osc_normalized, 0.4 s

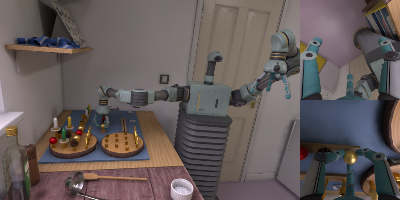R 163 -693 54, 0 0 -100, 97 -26 0, 32, tips 0 -23 146, 22 13 146, -21 12 146. L 421 165 418, 0 0 -100, 0 -100 0, 142, tips 0 82 147, 71 -41 147, -71 -41 147. Base. Camera 1285 -412 568, -96 1 -27, -1 100 8

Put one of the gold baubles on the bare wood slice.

[0.002, 0.006, 0.099, 0.000, 0.000, 0.000, 0.76, 0.000, 0.014, -0.006, -0.017, -0.013, -0.013, 0.017, -0.010, -0.013, 0.000, 0.000, 0.000, 0.000, 0.000, 0.000, -1.00, 0.000, 0.000, 0.000, 0.000, 0.000, 0.000, 0.000, 0.000, 0.000, 0.000, 0.000, 0.000]
